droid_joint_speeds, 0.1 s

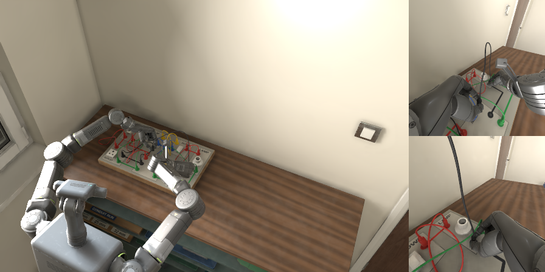R joints 114 14 -110 80 56 -92 156, 684 -109 894, 58 9 -81, 23 -97 6, 2, tips 15 33 125, 16 56 126, 7 46 63, -11 43 56, -22 42 51. L joints 106 29 -77 61 120 -66 8, 638 63 998, -33 -52 -79, -84 55 -2, 0, tips 16 -37 124, 16 -59 125, 7 -45 63, -10 -43 56, -22 -42 51. Torso joints 166. Base. Camera -317 -672 2364, 61 29 -74, 45 -89 2

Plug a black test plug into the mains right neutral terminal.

[0.00, 0.00, 0.00, 0.01, 0.00, 0.00, 0.01, 0.97, 0.000, 0.000, 0.000, 0.000, 0.000, 0.000, 0.000, 0.000, 0.000, 0.000, 0.000, 0.000, 0.000, 0.000, 0.000, 0.00, 0.01, 0.00, 0.01, 0.00, 0.00, 0.00, 1.00, 0.000, 0.000, 0.000, 0.000, 0.000, 0.000, 0.000, 0.000, 0.000, 0.000, 0.000, 0.000, 0.000, 0.000, 0.000, 0.001, 0.000, 0.000, 0.00]
